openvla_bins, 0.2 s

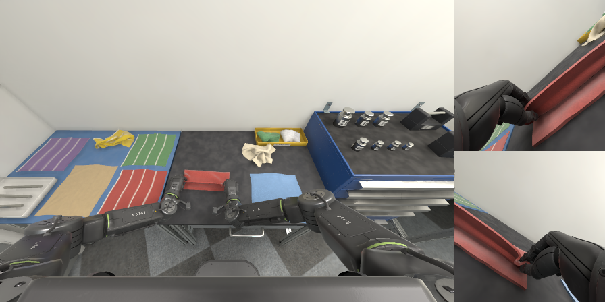R -6 171 767, -18 7 98, 4 -100 8, 0, tips 13 30 105, 21 41 105, 6 40 105, -9 36 48, -18 35 44. L -220 154 780, 3 8 100, -4 100 -8, 0, tips 13 -33 105, 21 -43 106, 5 -43 105, -8 -36 47, -18 -35 43. Base. Head 0 50. Camera 1526, 0 -64 -77

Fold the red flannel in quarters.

128 128 128 128 128 128 48 127 117 130 128 138 129 128 138 129 128 128 129 128 127 131 128 128 128 128 128 128 52 128 141 129 129 116 130 129 118 129 128 129 131 129 130 131 128 128 128 128 128
